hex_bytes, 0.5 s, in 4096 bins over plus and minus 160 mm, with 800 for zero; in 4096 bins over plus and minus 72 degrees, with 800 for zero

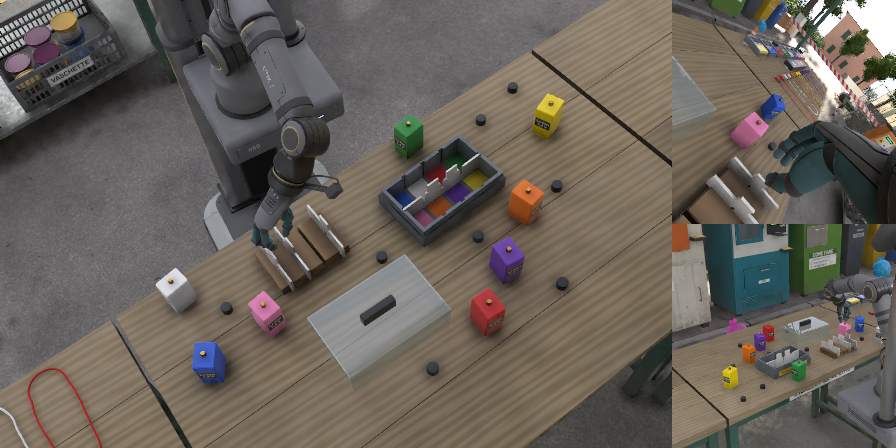R -219 1133 660, 0 100 1, -77 0 -63, 19, tips 13 24 105, 20 55 105, 5 55 105. Base. Camera 1285, -9 85 51, 99 10 0

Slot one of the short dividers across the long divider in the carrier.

7F9864B1D80480D835C3D800800800800800800800800800800800800
